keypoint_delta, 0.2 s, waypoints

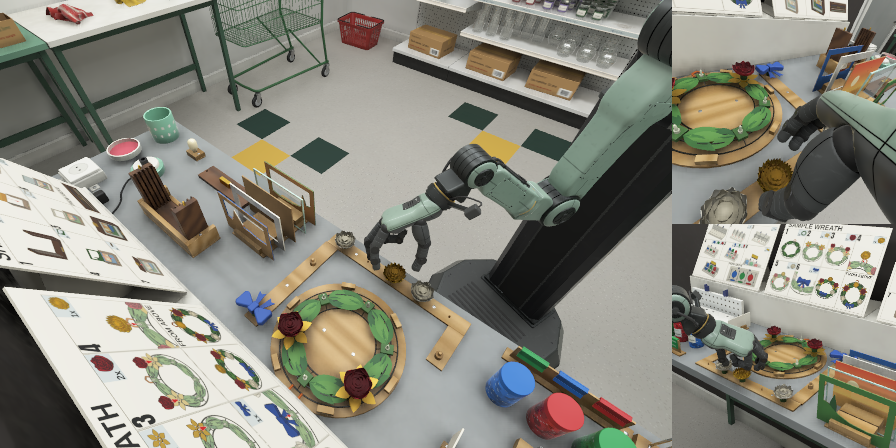R 143 647 444, -4 92 -38, -99 0 12, 70, tips 20 12 149, 31 101 150, 8 101 150, -13 48 79. Camera 711, 1 76 65, 100 -1 0

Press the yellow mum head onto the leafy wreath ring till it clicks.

R500500500496501500505501499t500502500i500499500m500499500r500500500
